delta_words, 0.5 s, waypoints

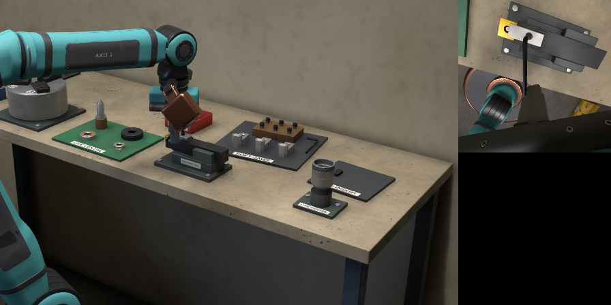R -112 713 1659, 1 100 0, 100 -1 -5, 0. Base. Camera 1679, 1 41 91, 100 -2 0

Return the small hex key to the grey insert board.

R right 13 down 1 near 3 ccw 11 B500500500
